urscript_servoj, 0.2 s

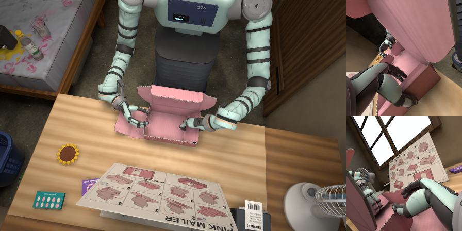R joints 20 13 7 102 104 -67 27, 516 -117 823, -4 98 -20, 98 7 17, 28, tips 20 22 103, 17 65 105, 6 62 105. L joints 54 28 -23 91 105 -109 -10, 524 73 794, 1 0 -100, 1 100 0, 50, tips 13 -8 104, 18 -70 106, 3 -70 105. Torso joints 156. Base. Camera 820 -4 1600, -39 -1 -92, -14 99 5
servoj([0.3459, 0.2195, 0.1156, 1.7768, 1.8182, -1.1774, 0.4768]) # right
rq_move(165) # right
set_thumb([0.020, 0.022, 0.103]) # right
set_index([0.017, 0.065, 0.105]) # right
set_middle([0.006, 0.062, 0.105]) # right
servoj([0.9386, 0.4807, -0.3928, 1.5966, 1.8321, -1.8941, -0.1805]) # left
rq_move(98) # left
set_thumb([0.013, -0.008, 0.104]) # left
set_index([0.018, -0.070, 0.106]) # left
set_middle([0.003, -0.070, 0.105]) # left
set_torso([0.156])
set_base([0.000, 0.000, 0.0000])

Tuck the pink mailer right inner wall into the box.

servoj([0.3458, 0.2174, 0.1120, 1.7627, 1.8171, -1.1808, 0.4750]) # right
rq_move(135) # right
set_thumb([0.013, 0.015, 0.104]) # right
set_middle([0.004, 0.065, 0.105]) # right
servoj([0.9409, 0.4801, -0.3918, 1.5933, 1.8332, -1.8940, -0.1823]) # left
rq_move(110) # left
set_thumb([0.012, -0.012, 0.104]) # left
set_index([0.017, -0.068, 0.106]) # left
set_middle([0.004, -0.069, 0.105]) # left
set_base([0.000, 0.000, -0.0001])
